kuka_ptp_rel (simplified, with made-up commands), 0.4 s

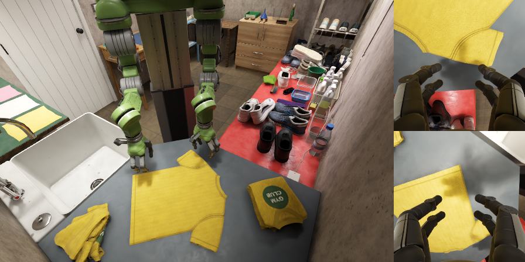R joints -1 -33 96 44 128 138 -35, 459 -189 973, 0 1 -100, -96 27 0, 62, tips 18 -40 147, 18 38 147, -18 38 147, -18 -38 147. L joints -18 -30 82 59 56 -143 112, 433 85 952, 0 0 -100, -79 -61 -1, 69, tips 18 43 147, 18 -42 147, -18 -42 147, -18 42 147. Torso joints 764. Base. Camera 995 -45 1621, -71 12 -69, 21 98 -5

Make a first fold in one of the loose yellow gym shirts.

R: PTP_REL {A1 4.65, A2 -5.71, A3 -0.03, A4 3.36, A5 2.42, A6 -3.82, A7 -10.67}
R: GRIP(60.0)
R: SET_thumb({thumb_x 0.0, thumb_y 4.3, thumb_z 0.1})
R: SET_index({index_x 0.0, index_y -5.5, index_z -0.3})
R: SET_middle({middle_x 0.0, middle_y -5.5, middle_z -0.3})
R: SET_ring({ring_x 0.0, ring_y 5.5, ring_z -0.3})
L: PTP_REL {A1 -9.06, A2 -1.58, A3 0.08, A4 0.77, A5 -1.03, A6 0.92, A7 4.31}
L: GRIP(52.2)
L: SET_thumb({thumb_x 0.0, thumb_y -7.3, thumb_z -0.2})
L: SET_index({index_x 0.0, index_y 9.8, index_z -0.3})
L: SET_middle({middle_x 0.0, middle_y 9.8, middle_z -0.3})
L: SET_ring({ring_x 0.0, ring_y -10.7, ring_z -0.3})
SET_torso({t1 1.5})
